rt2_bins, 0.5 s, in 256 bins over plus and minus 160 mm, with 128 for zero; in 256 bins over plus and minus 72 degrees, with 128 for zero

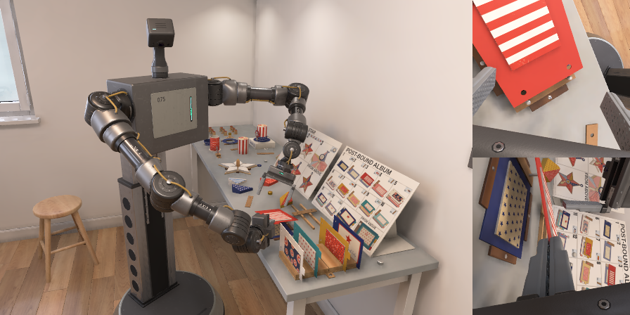R 539 94 78, -23 95 -19, -18 15 97, 1. L 442 231 97, -7 -47 -88, -92 -32 24, 110. Base. Camera 1176 -818 731, -63 70 -34, 74 67 1

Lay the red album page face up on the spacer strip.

0 117 133 121 128 128 127 255 128 128 128 128 128 128 0 128 128 128
